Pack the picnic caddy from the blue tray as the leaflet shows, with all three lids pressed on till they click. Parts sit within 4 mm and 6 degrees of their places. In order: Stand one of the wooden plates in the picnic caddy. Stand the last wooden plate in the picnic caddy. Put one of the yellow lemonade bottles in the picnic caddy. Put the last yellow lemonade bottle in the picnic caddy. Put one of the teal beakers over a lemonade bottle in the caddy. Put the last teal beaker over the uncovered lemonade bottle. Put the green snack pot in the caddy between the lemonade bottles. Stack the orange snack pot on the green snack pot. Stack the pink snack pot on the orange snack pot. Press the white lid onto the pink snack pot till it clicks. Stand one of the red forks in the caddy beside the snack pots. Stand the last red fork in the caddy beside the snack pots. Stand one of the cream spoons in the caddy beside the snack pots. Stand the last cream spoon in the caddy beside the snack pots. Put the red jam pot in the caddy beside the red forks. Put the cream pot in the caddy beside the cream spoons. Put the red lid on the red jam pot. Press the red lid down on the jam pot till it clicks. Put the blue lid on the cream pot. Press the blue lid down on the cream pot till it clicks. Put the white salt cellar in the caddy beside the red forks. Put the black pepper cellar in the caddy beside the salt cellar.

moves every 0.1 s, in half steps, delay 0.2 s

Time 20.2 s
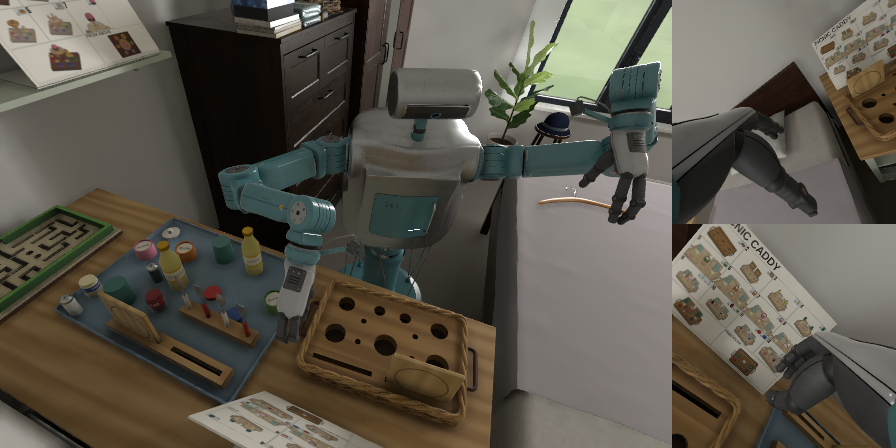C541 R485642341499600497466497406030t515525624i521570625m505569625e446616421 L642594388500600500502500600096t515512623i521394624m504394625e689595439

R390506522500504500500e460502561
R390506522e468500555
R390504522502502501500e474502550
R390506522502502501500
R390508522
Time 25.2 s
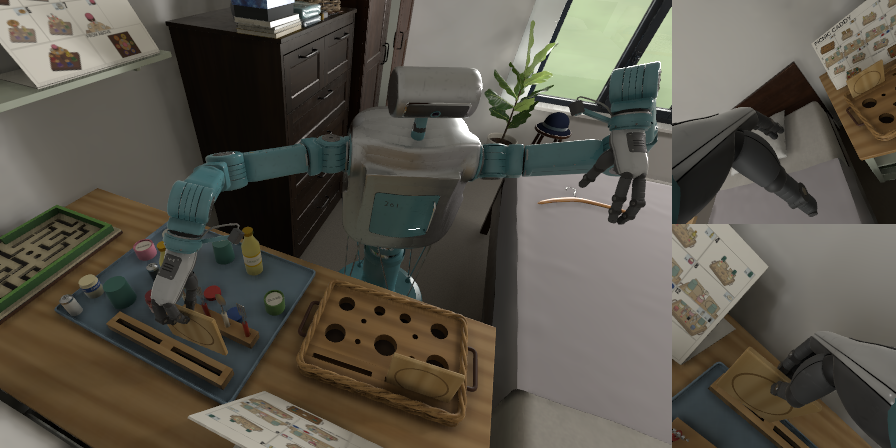C541 R442639342500600500464500407004t514536623i521554625m504555625e439615431 L642594388500600500502500600096t515512623i521394624m504394625e689595439

R611496487500496500500
R610496491501496498500 L500500500
R609494493
R609496499500496500500
R611498502
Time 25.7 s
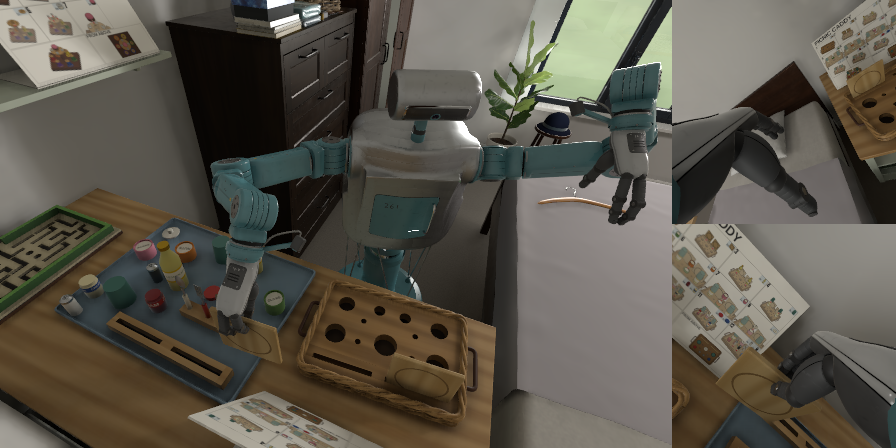C541 R471638338500600500467500406004t514536623i521554625m504555625e447613421 L642594388500600500502500600096t515512623i521394624m504394625e689595438

R610500503500498500500e544488459
R610500505501498498500e549488459
R604506508e548492463
R594518507500498500500
R570528505
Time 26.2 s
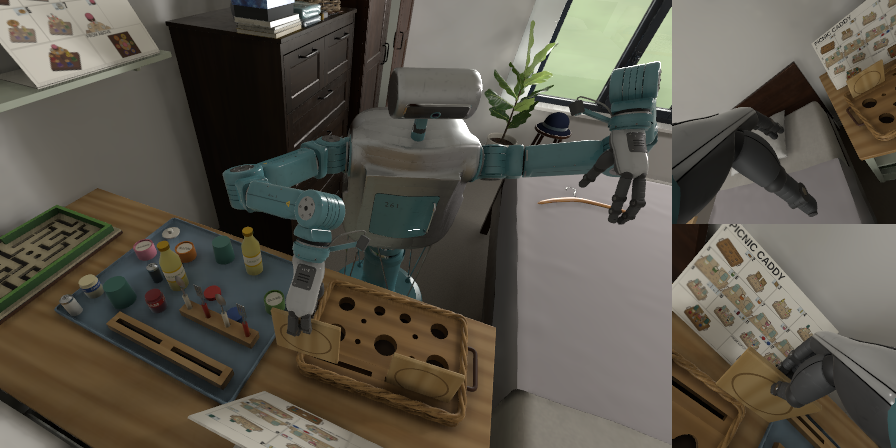C541 R501638339500600500469500405004t514536623i521554625m504555625e459611410 L642594388500600500502500600096t515512623i521394624m504394625e689595439

R547538504500498500500
R525540502
R508534501t506536481m501486492
R500520500
hold
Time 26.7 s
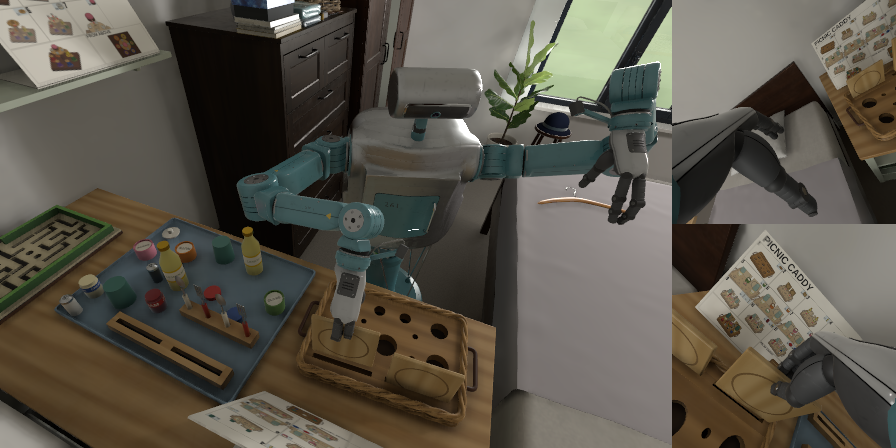C541 R515647340500600500470500405004t514536623i521554625m504555625e464615406 L642594388500600500502500600096t515512623i521394624m504394625e689595439

hold
hold
R500508500496502501500
R499516502494506500500
R499520502496504501500
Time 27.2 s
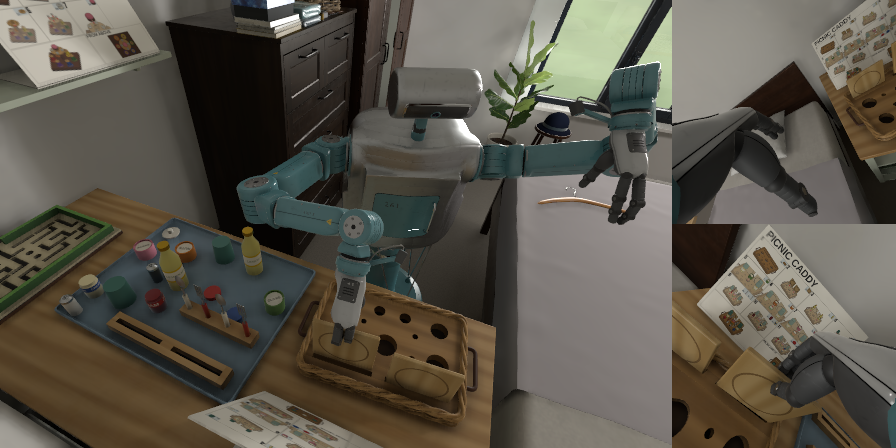C541 R515649340500600499469499405004t514536623i521554625m504555625e464616406 L642594388500600500502500600096t515512623i521394624m504394625e689595439

R500518500
R500522500
R500526500
R500526500e497506501
R500522500
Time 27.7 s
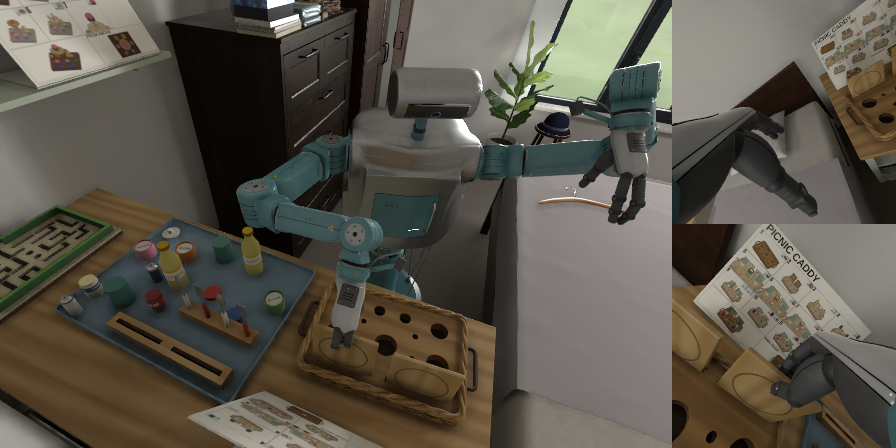C541 R515655340499600497468497405004t514536623i521554625m504555625e463619406 L642594388500600500502500600096t515512623i521394624m504394625e689595439

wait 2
R500500500
hold
Rt504528488i499481491m501489495
Rt501510497i499493497m500496498
R500498500t500499500i501500500m500501500
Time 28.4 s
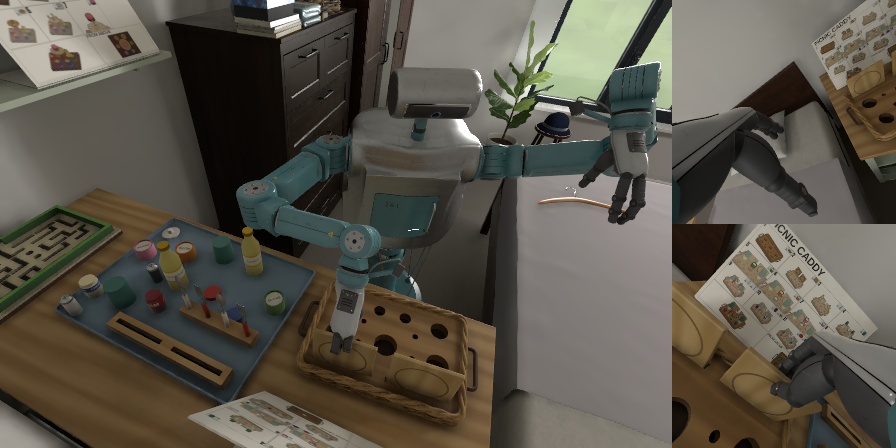C541 R515658340499600497468497405004t514536623i521554625m504555625e463620407 L642594388500600500502500600096t515512623i521394624m504394625e689595439

Ri501501500
Rt500499500i501502500m500502500
Rt500499500i501502500m500502500
Rt501495500i501507500m500506500
Rt501493500i500508500m500507500
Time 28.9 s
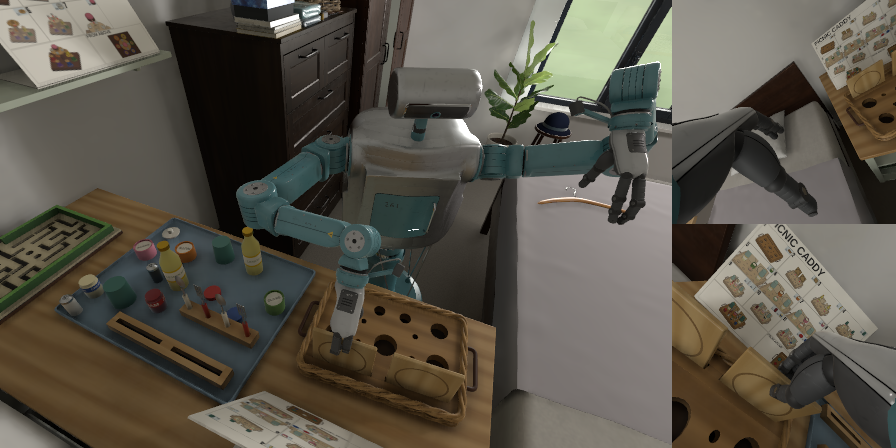C541 R515658340499600497468497405009t514533624i520557626m504558625e463620407 L642594388500600500502500600096t515512623i521394624m504394625e689595439

Rt501496500m500506500
Ri500503500
hold
hold
hold
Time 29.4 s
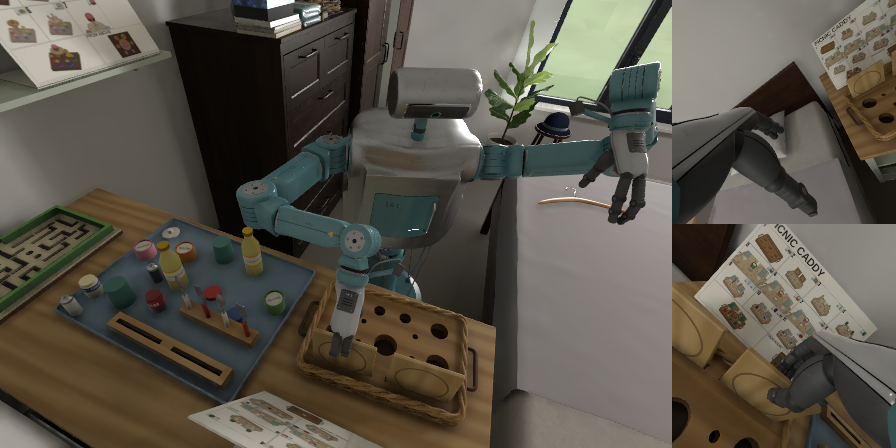C541 R515658340499600497468497405022t515528624i521565625m504565625e463620407 L642594388500600500502500600096t515512623i521394624m504394625e689595439

hold
hold
R500472500
R499442504t500497501i500503500m500503500
R486422519500494500500t500491501i500509500m500509500
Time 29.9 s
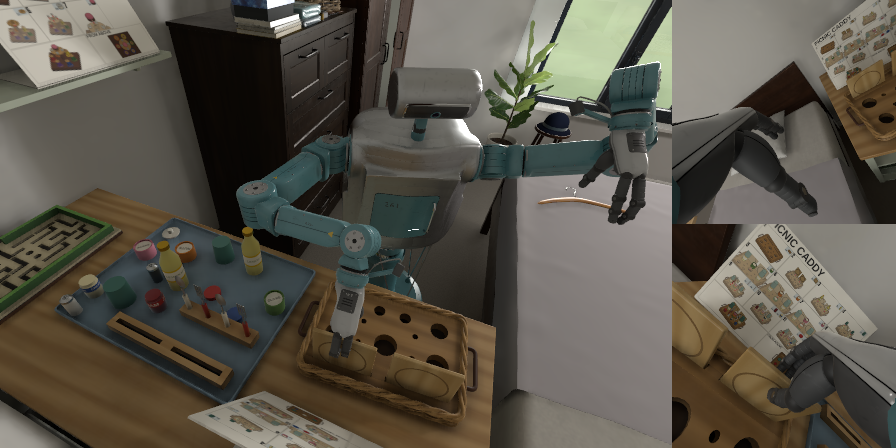C541 R515658340499600497468497405022t515528624i521565625m504565625e463619407 L642594388500600500502500600096t515512623i521394624m504394625e689595439

R470420535500488500500t500486500i500514500m500514500
R450436558500478500500t500483500i500517500m500517500e440474550
R439458573500470500500t500487500i500513500m500513500e420486573
R433476579502464501500t500492500
R433486578502462501500
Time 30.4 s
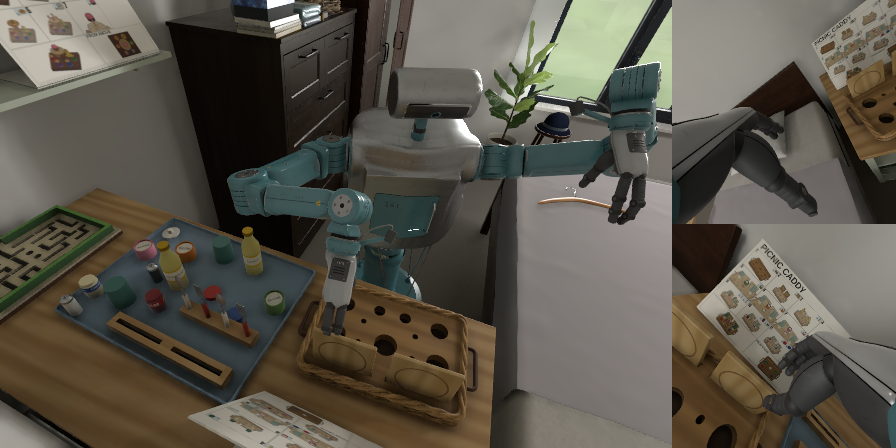C541 R507639350500600496479496402055t515512625i521582626m504582625e451612417 L642594388500600501502499600096t515512623i521394624m504394625e689595439

R437490574503460499500
R440492571504460499500
R442494570504462501500
R443494566502462501500
R444494564502460501500
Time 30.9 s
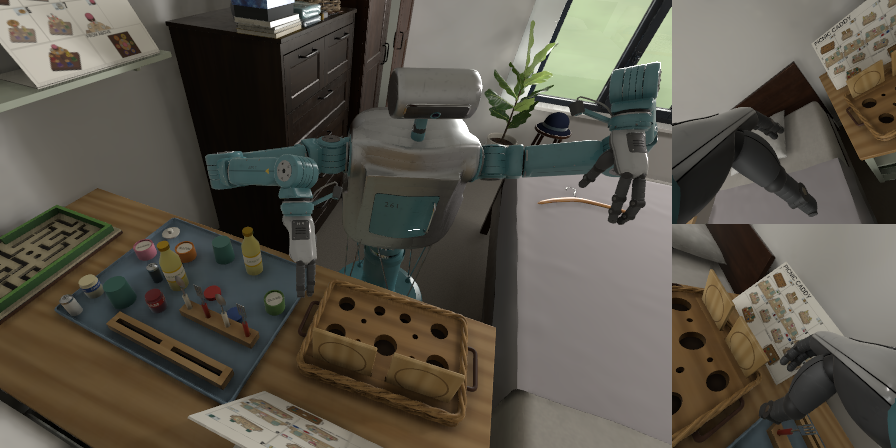C541 R490635370501600497515497401064t515507625i521586626m504586625e434615442 L642594388500600500502500600096t515512623i521394624m504394625e689595439

R444492564502460501500
R443492566502462501500
R443492566502462501500
R443494568502460501500
R440494571501460503500
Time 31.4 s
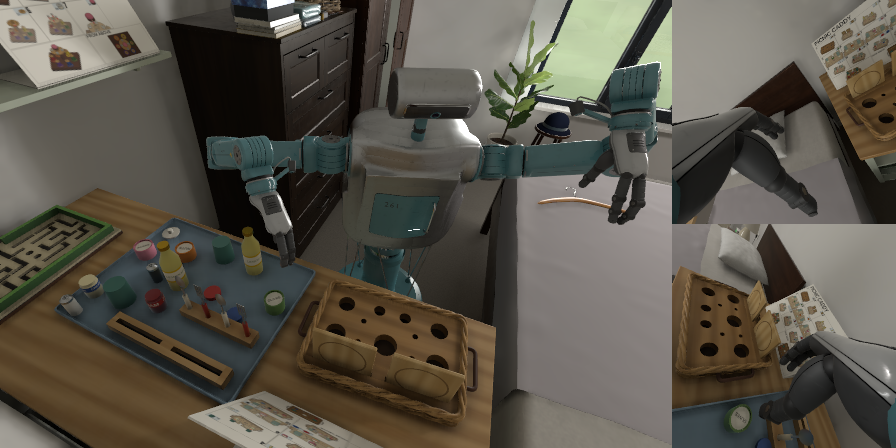C541 R475633387501600498549498413065t515507625i521586626m504586625e428617466 L642594388500600500502500600096t515512623i521394624m504394625e689595439

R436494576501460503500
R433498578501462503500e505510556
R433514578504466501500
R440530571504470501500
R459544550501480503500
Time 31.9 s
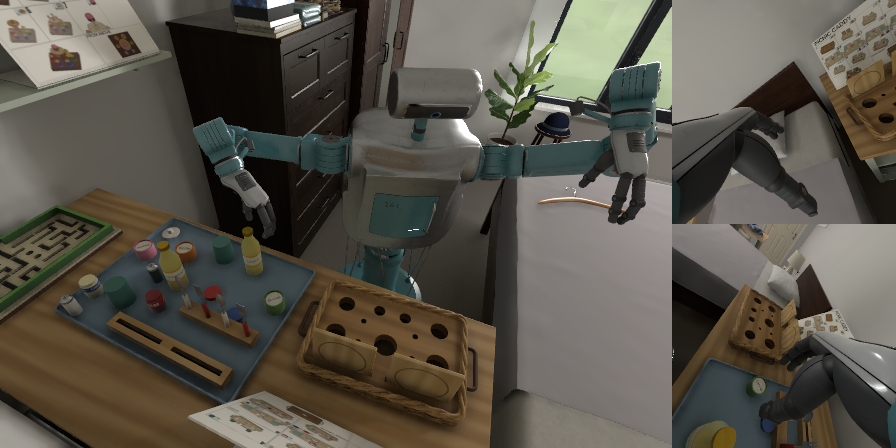C541 R458632407501600499576499435065t515507625i521586626m504586625e429619484 L642594388500600500502500600096t515512623i521394624m504394625e689595439

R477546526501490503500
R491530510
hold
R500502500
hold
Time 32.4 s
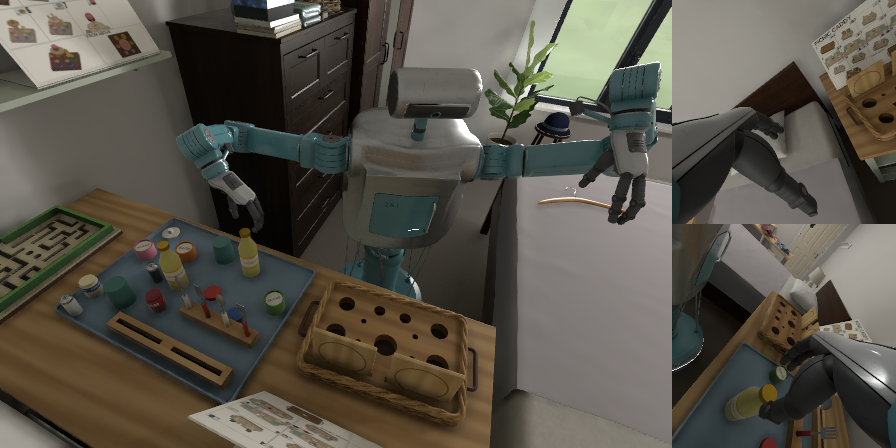C541 R450641416500600500584500446065t515507625i521586626m504586625e431620492 L642594388500600500502500600096t515512623i521394624m504394625e689595439

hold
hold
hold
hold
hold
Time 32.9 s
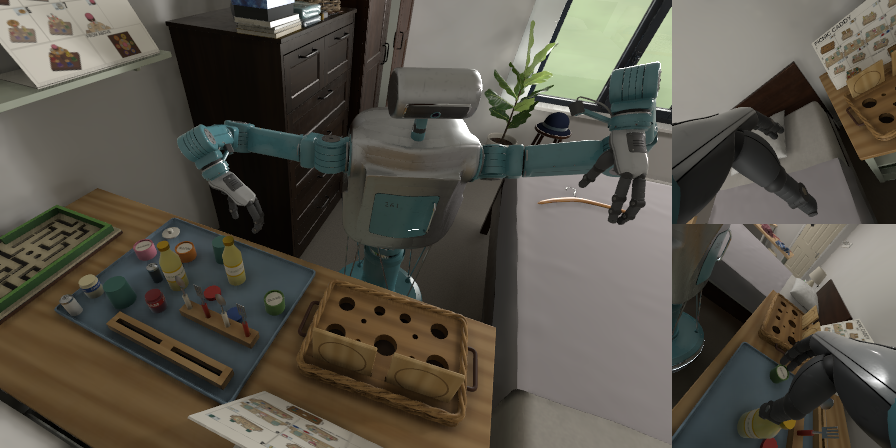C541 R450642417500600500584500445065t515507625i521586626m504586625e431620492 L642594388500600500502500600096t515512623i521394624m504394625e689595439

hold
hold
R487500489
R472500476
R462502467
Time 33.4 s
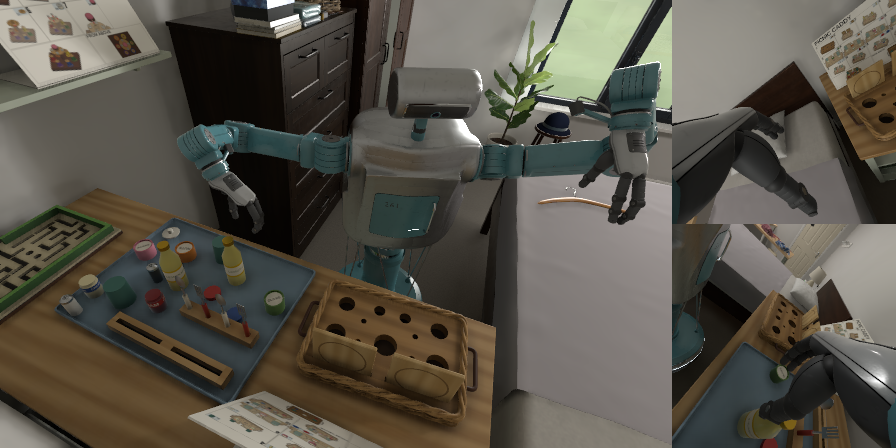C541 R449641416500600500584500445065t515507625i521586626m504586625e431620491 L642594388500600500502500600096t515512623i521394624m504394625e689595439

R461500465
R464500468
R471500474
R483500486
hold
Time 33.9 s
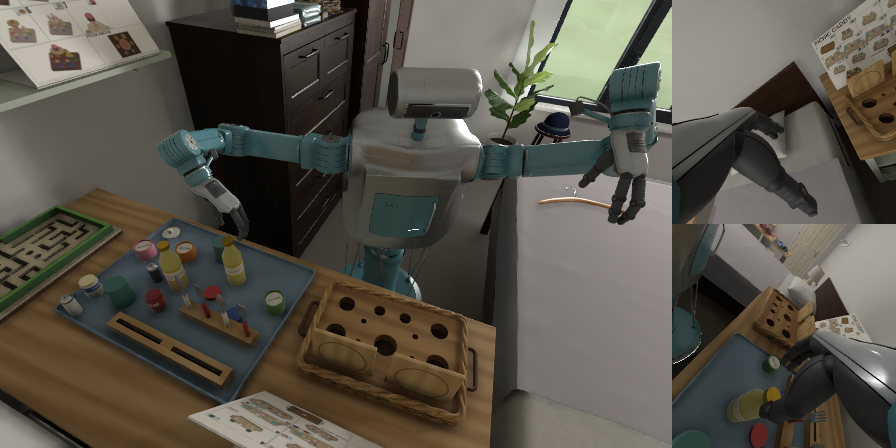C541 R440642408500600500584500446065t515507625i521586626m504586625e429619482 L642594388500600500502500600096t515512623i521394624m504394625e689595439

hold
hold
R500522500
R499542502
R501556503
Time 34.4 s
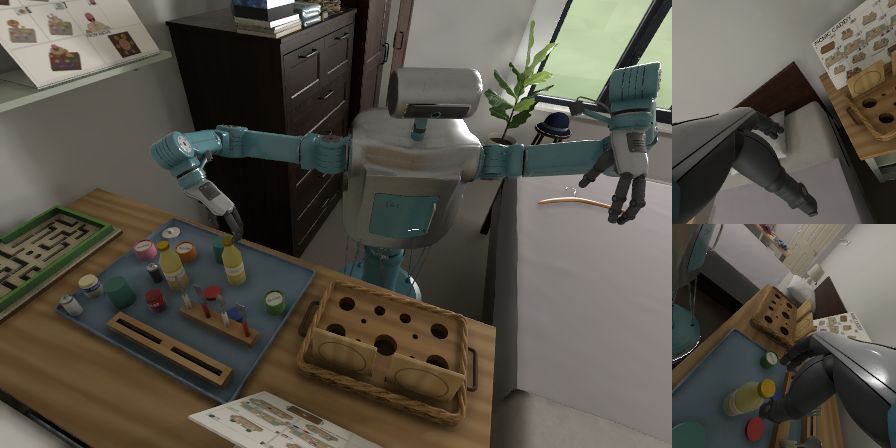C541 R439643407500600500584500445065t515507625i521586626m504586625e429619482 L642594388500600500502500600096t515512623i521394624m504394625e689595439

R499560502t500502500i500498500m500497500
R500562500t500504500i500496500m500495500
R500560500t500504500i500496500m500495500e501510509
R500552500t500504500i500496500m500495500
R500540500t500504500i500495500m500495500
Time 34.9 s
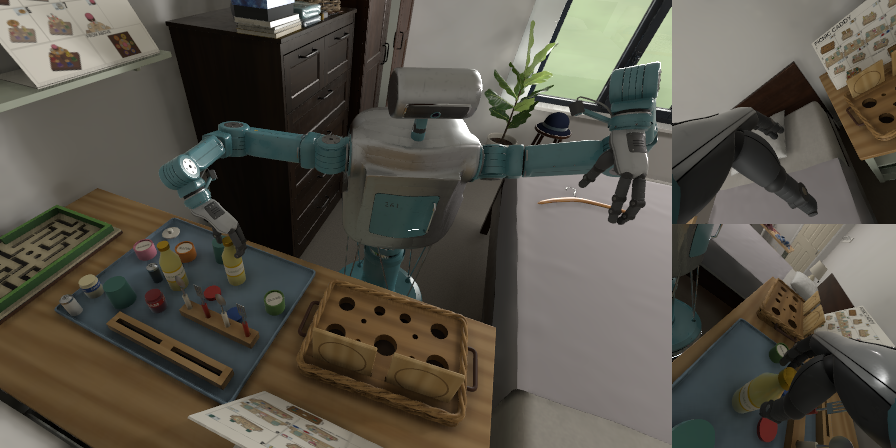C541 R439659407500600500584500445058t515510625i521583626m504582625e430620486 L642594388500600500502500600096t515512623i521394624m504394625e689595439

R500522500t500504500i500495500m500495500
R500506500t500504500i500495500m500495500
Rt500504500i500495500m500495500
Rt500504500i500495500m501500500
Rt500501500i500499500m500499500
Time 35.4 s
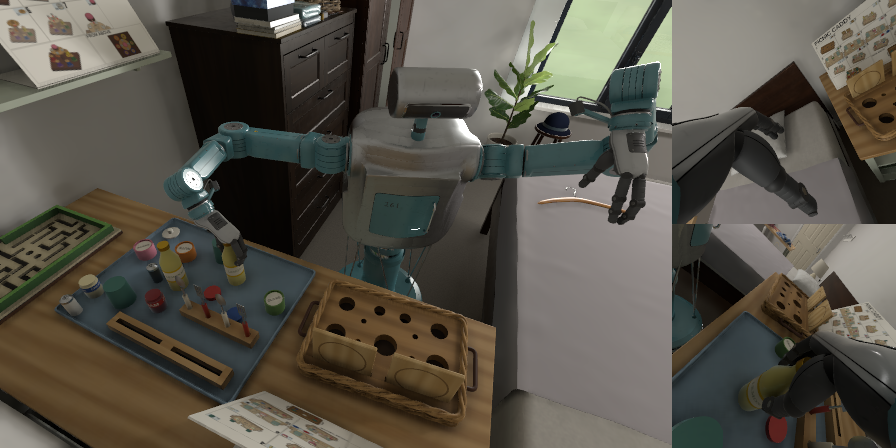C541 R439665407500600500584500445046t515515625i521576626m504576626e430620486 L642594388500600500502500600096t515512623i521394624m504394625e689595439

Rt501516497i500491498m500494498
R500498500t502531492i499481495m500488497
R502486501t504541486i499473492m501485495
R504468499
R509452497t504540486i499472491m501483495
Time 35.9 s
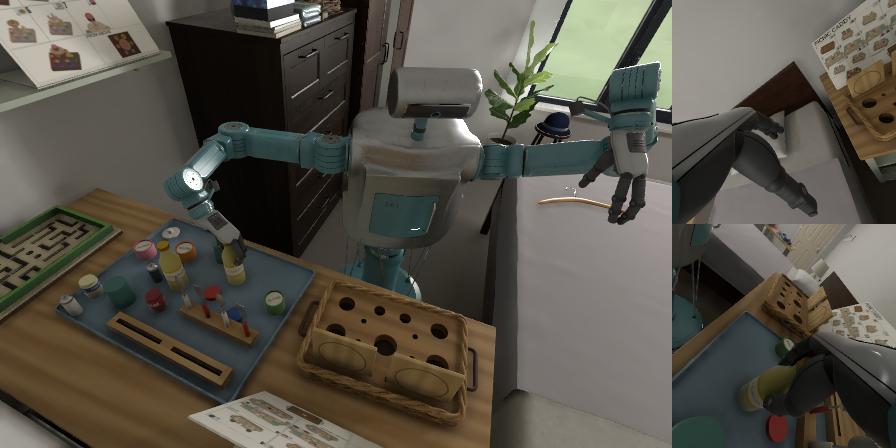C541 R439664407500600500584500445041t515518624i521574625m504574625e430620486 L642594388500600500502500600096t515512623i521394624m504394625e689595439

R521440494
R544436487
R567440481
R587454477
R601470473
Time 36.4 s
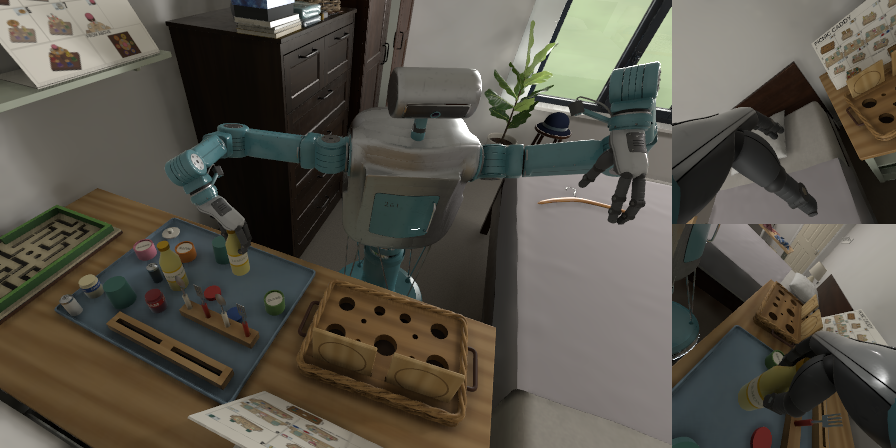C541 R448649405500600500584500445040t516518624i520573625m504573625e429619483 L642594388500600500502500600096t515512623i521394624m504394625e689595439

R608482469
R611490468
R609496467
R607498467
R606498462
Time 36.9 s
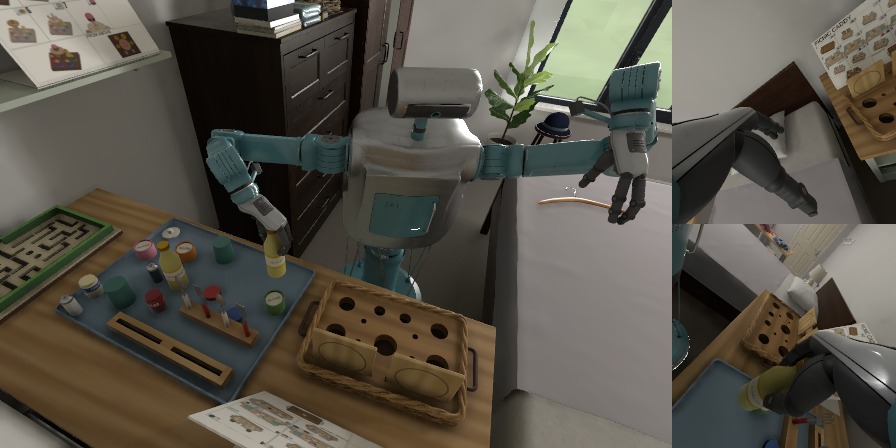C541 R476644397499600500584501445040t516518624i520573625m504573625e428618469 L642594388500600500502500600096t515512623i521394624m504394625e689595439

R606496458
R604496455e521490400
R603496453t502541485m501485495e530486398
R600496450e541488396
R599498447e548490400
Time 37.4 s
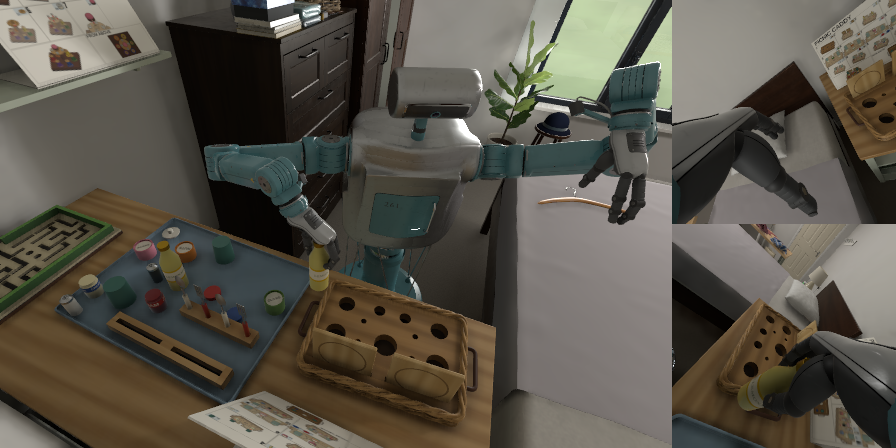C541 R505644386499600500584501445040t516518624i520573625m504573625e433616443 L642594388500600500502500600096t515512623i521394624m504394625e689595439

R599496445e558490403
R598496443e564488409
R595496438e573490414
R594496435e577488424
R592496435e582488432
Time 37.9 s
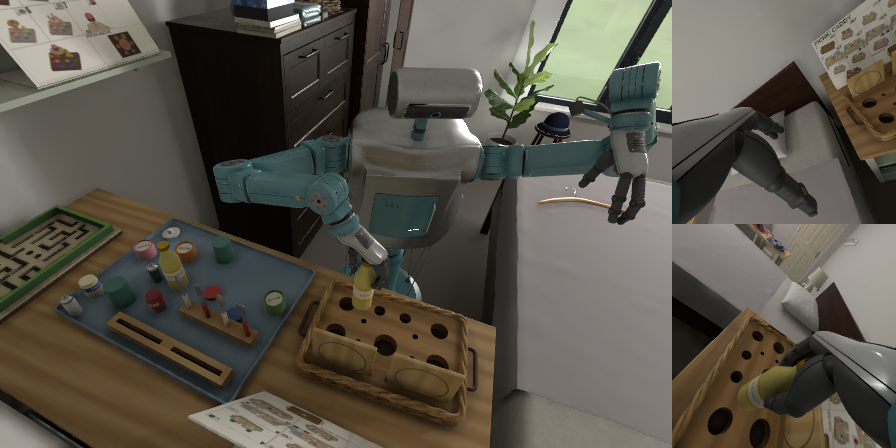C541 R532643371499600501584501445040t515518624i520573625m504573625e451613417 L642594388500600501502499600096t515512623i521394624m504394625e689595439

R590498434498500499500e586490439
R589498432e590490447
R586500429
R581506431
R574516438
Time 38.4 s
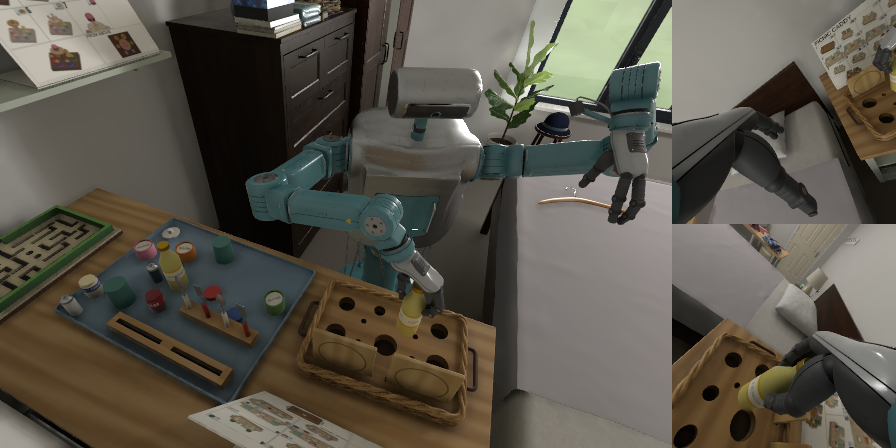C541 R557643354500600501584501446040t515518624i520573625m504573625e475611401 L642594388500600500502500600096t515512623i521394624m504394625e689595439

R556528450
R536540465
R517540480
R504534493
R498518499
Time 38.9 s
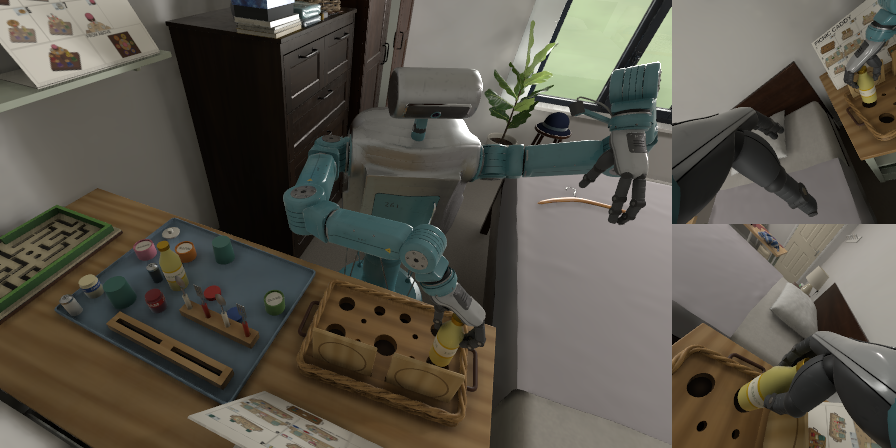C541 R570651343500600501584501446040t515518624i520573625m504573625e492615396 L642594388500600500502500600096t515512623i521394624m504394625e689595439

hold
hold
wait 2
R501508498
R501516498499500502500
R503520499
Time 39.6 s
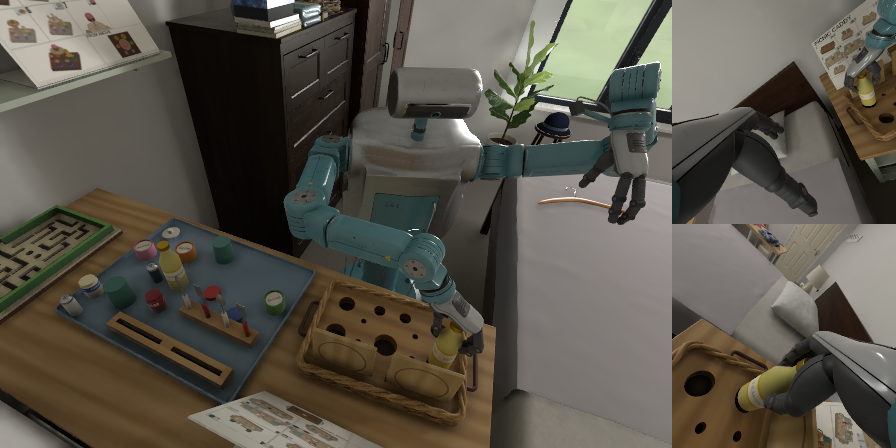C541 R570655342500600500584500445040t515518624i520573625m504573625e492617396 L642594388500600500502500600096t515512623i521394624m504394625e689595439

R502518501499500502500
R500522500e500504500
R500524500e498506499
R500524500e498510499
R500522500e498510499
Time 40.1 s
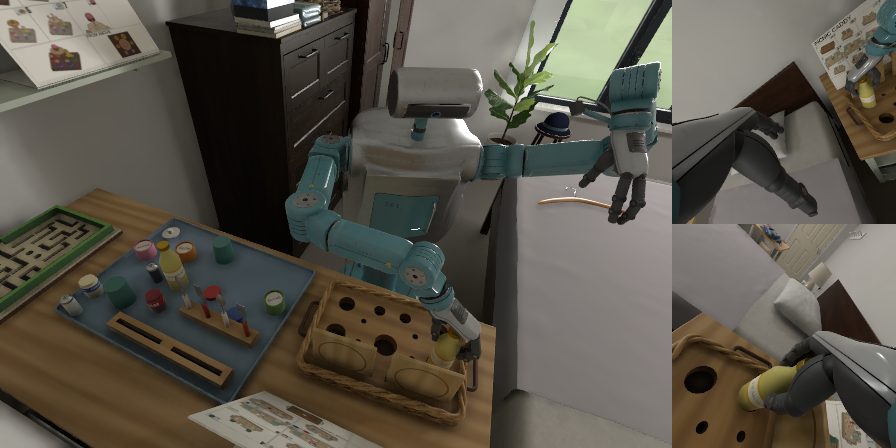C541 R571661342498600500584501445040t515518624i520573625m504573625e492619395 L642594388500600500502500600096t515512623i521394624m504394625e689595439

hold
R499502502
hold
R500500500
Rt503532491i500480495m500488497
Rt501511498i500493499m500496499
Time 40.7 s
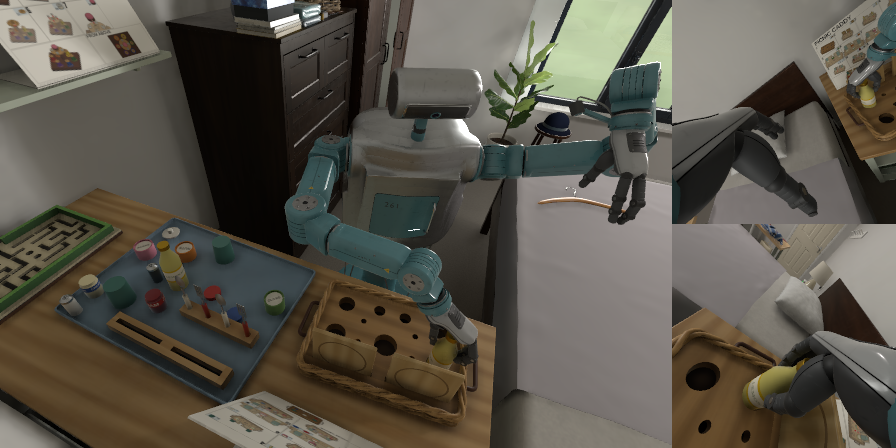C541 R570664342498600500584501445040t515518624i521573625m504573625e492620395 L642594388500600500502500600096t515512623i521394624m504394625e689595439

R500498500t500499500i500501500m500501500
Rt500499500i499501500
Rt500499500i499502500m500502500
Rt500499500i500502500m500502500
Rt500495500i500505500m500505500
Rt500491500i500511500m501510500
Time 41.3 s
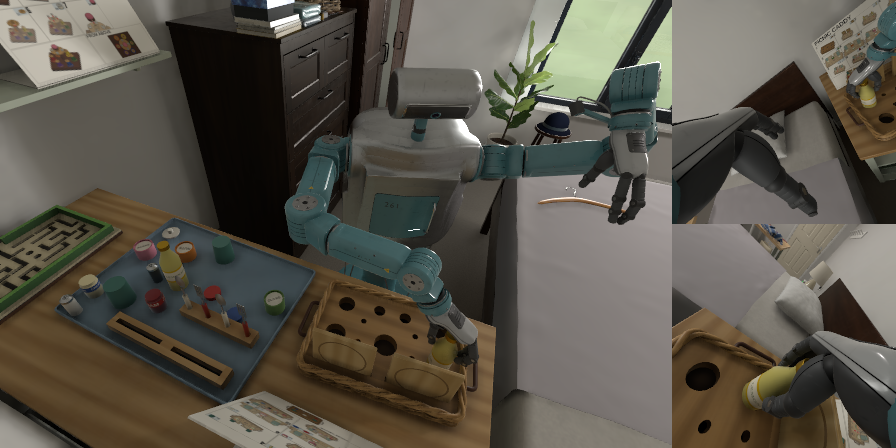C541 R570663342498600500584501445047t515514625i520576625m503576626e492620395 L642594388500600500502500600096t515512623i521394624m504394625e689595439

Ri500508500m501507500
Rt500497500i501504500
R500496500t500501500
R500472500
R500442500t500502500
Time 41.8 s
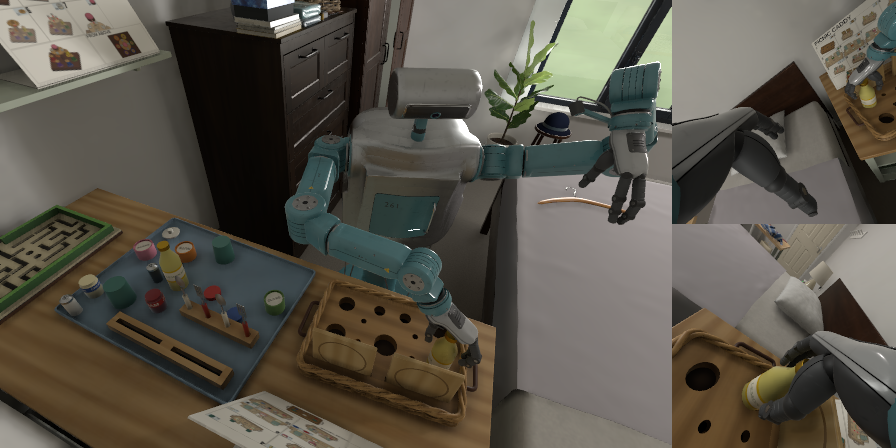C541 R570663342498600500584501445063t515507625i521585626m504584626e492620395 L642594388500600500502500600096t515512623i521394624m504394625e689595439

R500416500
R495402503t500499500i500501500m500502500
R474406511500502500500e487450507
R448420517500504500500e457456516
R420446527500508500500e428474521
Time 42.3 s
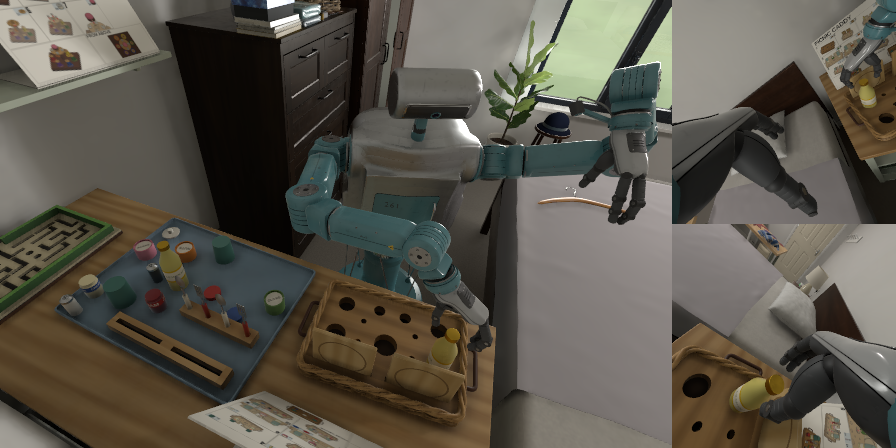C541 R568642343498600499584501445063t515508625i521586626m504586626e492609396 L643594388500600500502500600096t515512623i521394624m504394625e689595439

R403470534502510501500e411490529
R394490536503510499500e399500539
R394498538501512498500
R394500538500514500500
R392502537502514501500
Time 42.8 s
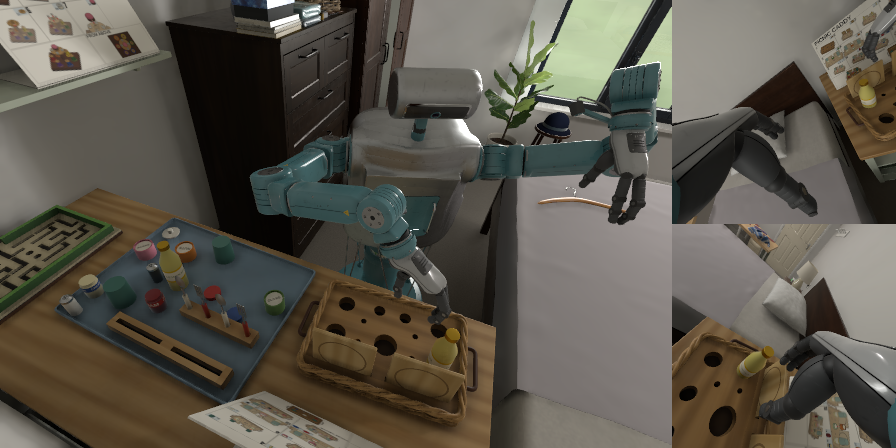C541 R543634351499600499578500438064t515507625i521586626m504586626e468607405 L642594388500600500502500600096t515512623i521394624m504394625e689595439

R392502537502514501500
R394502538502514501500
R394500538502516501500e433506571
R394502538502516501500e438506577
R394502538502516501500e443512581
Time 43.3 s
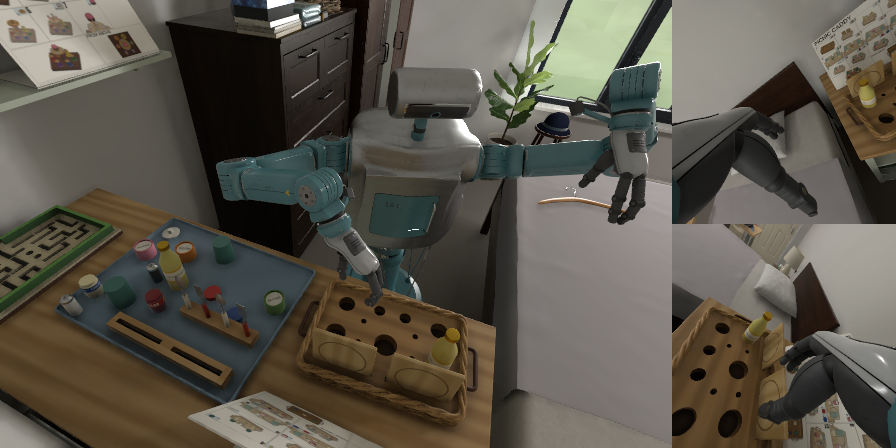C541 R514634361499600500569500427064t515507625i521586626m504586626e446610422 L642594388500600500502500600096t515512623i521394624m504394625e689595439

R394500536500516500500e452516579
R394500536500516500500e457516583
R392502537502516501500e463512583
R394502538502516501500
R394500536500518500500
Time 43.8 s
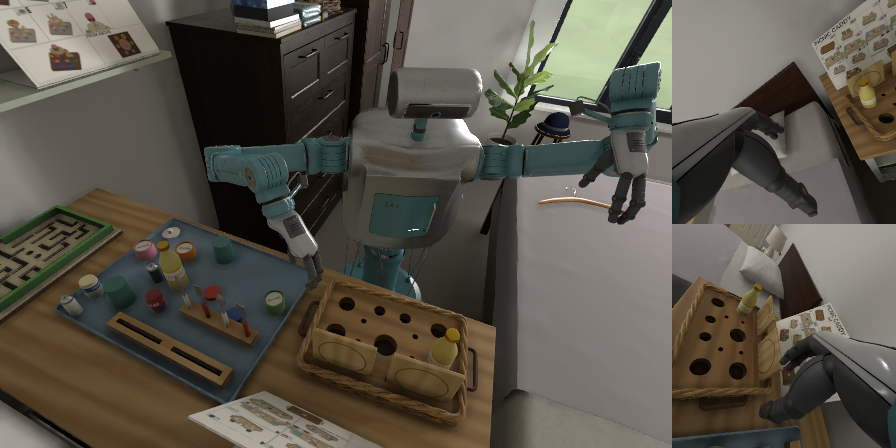C541 R485635371500600500557500418064t515507625i521586626m504586626e433614445 L642594388500600500502500600096t515512623i521394624m504394625e689595439

R394500538500518500500
R392502537502516501500
R392500535501516503500
R394500536499516502500
R394500538500516500500
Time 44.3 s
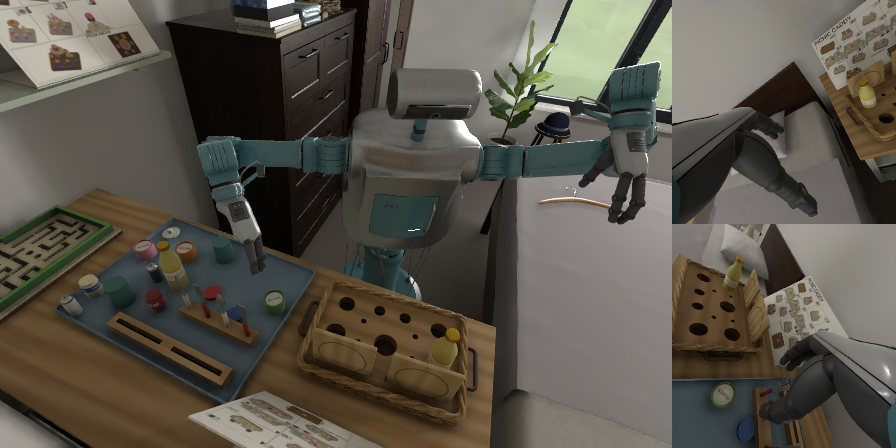C541 R456635381500600500543500410064t515507625i521586626m504586626e428618464 L642594388500600500502500600096t515512623i521394624m504394625e689595439

R394502538500516500500
R394502538502514501500
R392500537500514500500
R392502537500514500500
R394502536499512502500
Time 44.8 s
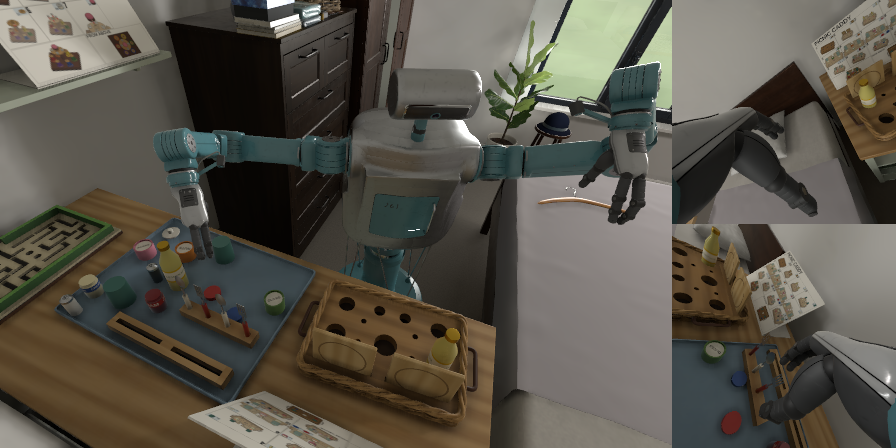C541 R427635391501600500531500405064t515507625i521586626m504586626e428619475 L642594388500600500502500600096t515512623i521394624m504394625e689595439

R399506535501510503500
R408514532501510503500
R431528524
R457536516499504502500
R481524507
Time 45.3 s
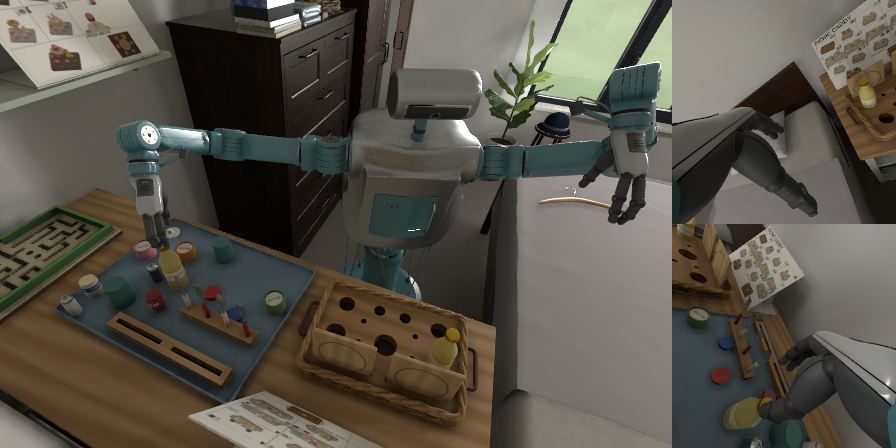C541 R402638399500600500522500402064t515507625i521586626m504586626e428619476 L642594388500600500502500600096t515512623i521394624m504394625e689595439

R494508500
hold
hold
R501522503
R501542503
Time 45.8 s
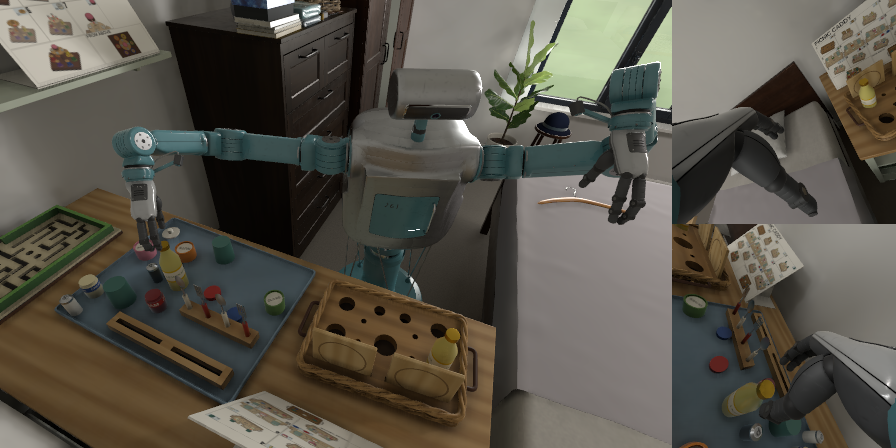C541 R399642400500600500521500402064t515507625i521586626m504586626e428619477 L642594388500600500502500600096t515512623i521394624m504394625e689595438

R499556502e500512519
R500560500t500502500i500498500m500497500
R500562500t500504500i500496500m500495500
R502562501i500496500m500495500
R500552500t500504500i500495500m500495500
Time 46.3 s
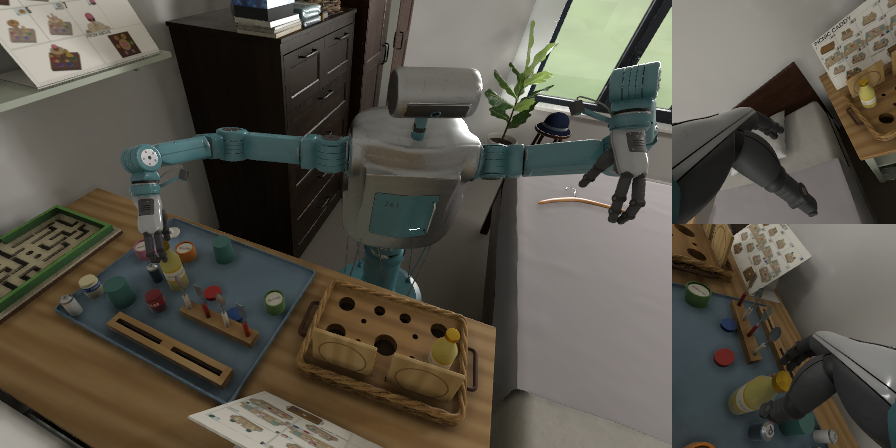C541 R399656400500600500521500402060t515509625i521584626m504584626e429621482 L642594388500600500502500600096t515512623i521394624m504394625e689595439

R499540502501500498500t500504500i500495500m500494500
R500522500t500504500i500495500m500494500
Rt500504500i500495500m500494500
R500500500t500504500i500495500m500494500
Rt500499500i500495500m500500499
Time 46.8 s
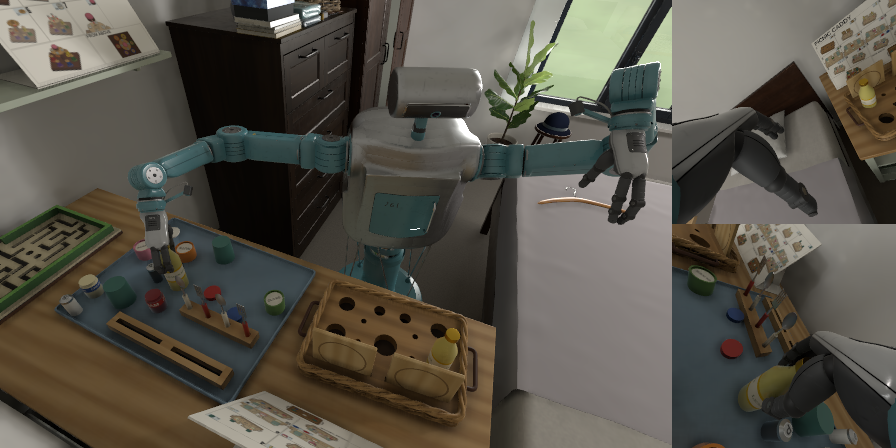C541 R399665400500600500521500402047t515514625i521577626m504576626e429622483 L642594388500600500502500600096t515512623i521394624m504394625e689595439

Rt500501500i500499500m500498499
Rt501517497i499491498m500494498
R500498500t502533492i499482495m500488497
R500486500t504543486i499474492m500485495
R504470499t503540486m500485495
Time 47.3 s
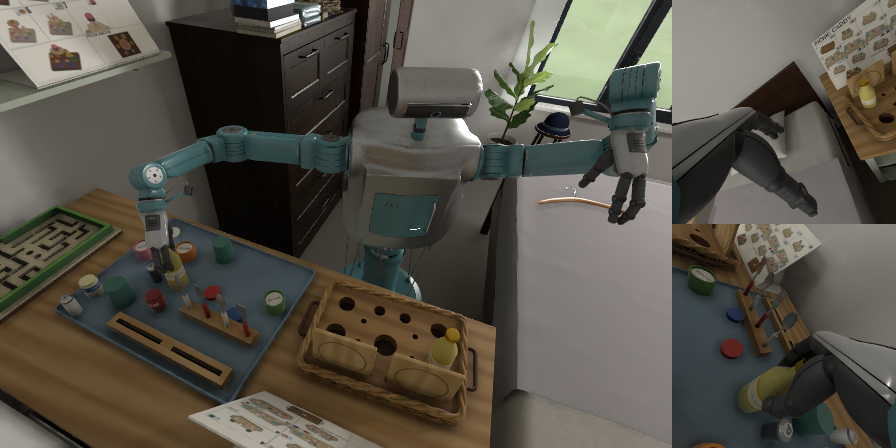C541 R399665400500600500521500402043t515516624i521573625m504574625e429622483 L642594388500600500502500600096t515512623i521394624m504394625e689595439

R515456499t503541486i499473492m501483495
R530448497i499473491
R552452495
R574458492500498500500
R593470490500496500500e503506516
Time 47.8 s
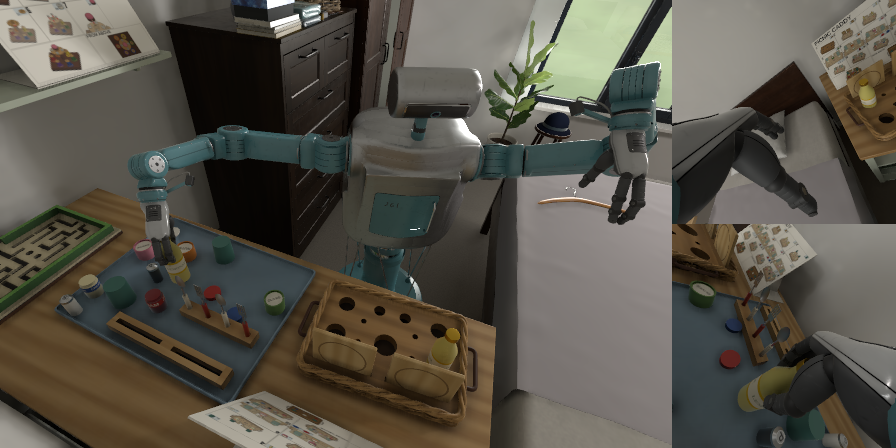C541 R406654400500600500521500402040t515518624i522572625m505573626e429621484 L642594388500600500502500600096t515512623i521394624m504394625e689595439

R602480488500496500500
R607486488500494500500
R607488486501492498500
R607492481499488497500
R607492475499486497500
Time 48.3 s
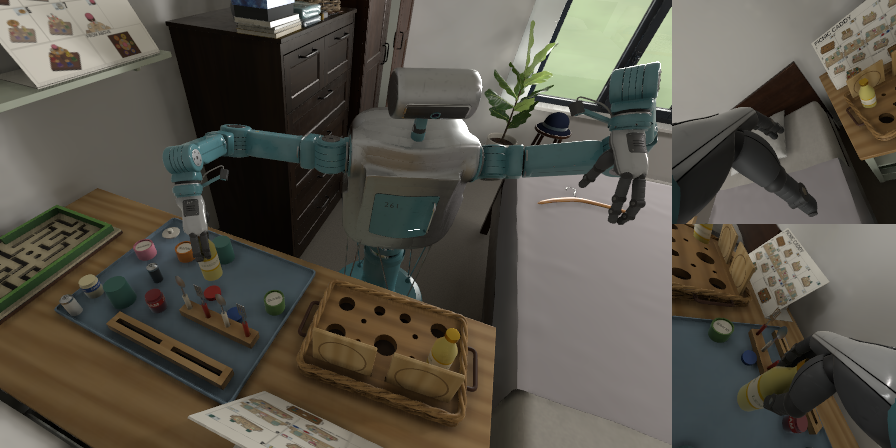C541 R433649397499600500526500403040t515518624i522572625m505573626e430621487 L642594388500600500502500600096t515512623i521394624m504394625e689595439

R605492472500484500500
R605492468500482500500
R603492466501480498500
R601490461501478498500t505541485
R598490456500476500500
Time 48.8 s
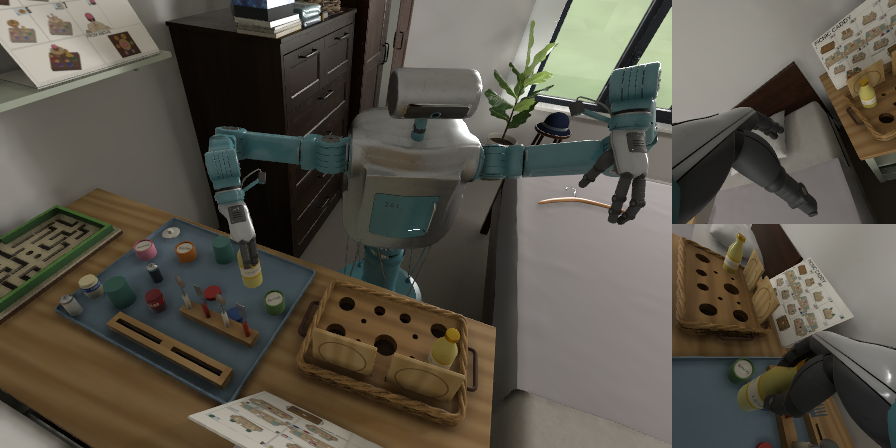C541 R461647389500600500540500408040t515518624i522572625m505573626e428619476 L642594388500600500502500600096t515512623i521394624m504394625e689595439

R597492453500476500500
R596490449498474499500e509488404
R595490446498474499500
R591492443498474499500
R590496442501474498500
